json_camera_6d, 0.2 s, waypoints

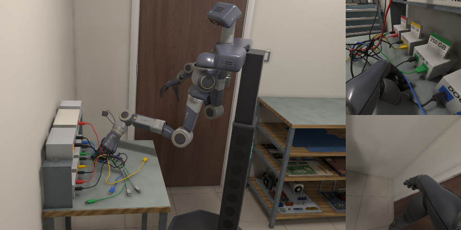R -20 -111 2238, -8 93 36, -95 -18 26, 96, tips 15 -12 123, 21 106 124, 4 106 125, -13 107 122, -28 104 102. L -372 196 1697, -66 72 23, -7 -37 93, 11, tips 15 -28 124, 15 -65 125, 6 -44 74, -10 -40 66, -21 -39 59. Base. Camera 834, 8 -93 -36
{"right": {"position": [-0.020, -0.111, 2.238], "rotation": [-0.302, 0.319, -0.898, -0.950, -0.178, 0.256], "gripper": 0.096, "thumb": [0.015, -0.012, 0.123], "index": [0.021, 0.106, 0.124], "middle": [0.004, 0.106, 0.125], "ring": [-0.013, 0.107, 0.122], "little": [-0.028, 0.104, 0.102]}, "left": {"position": [-0.372, 0.196, 1.697], "rotation": [-0.750, -0.592, -0.296, -0.075, -0.369, 0.926], "gripper": 0.011, "thumb": [0.015, -0.028, 0.124], "index": [0.015, -0.065, 0.125], "middle": [0.006, -0.044, 0.074], "ring": [-0.010, -0.040, 0.066], "little": [-0.021, -0.039, 0.059]}, "base": [0.000, 0.000, 0.000]}

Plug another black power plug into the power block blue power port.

{"right": {"position": [-0.020, -0.111, 2.239], "rotation": [-0.302, 0.319, -0.898, -0.950, -0.177, 0.257], "gripper": 0.096, "thumb": [0.015, -0.012, 0.123], "index": [0.021, 0.106, 0.124], "middle": [0.004, 0.106, 0.125], "ring": [-0.013, 0.107, 0.122], "little": [-0.028, 0.104, 0.102]}, "left": {"position": [-0.372, 0.196, 1.697], "rotation": [-0.750, -0.592, -0.296, -0.074, -0.369, 0.927], "gripper": 0.010, "thumb": [0.015, -0.029, 0.125], "index": [0.015, -0.065, 0.125], "middle": [0.006, -0.044, 0.074], "ring": [-0.010, -0.040, 0.066], "little": [-0.021, -0.039, 0.059]}, "base": [0.000, 0.000, -0.001]}
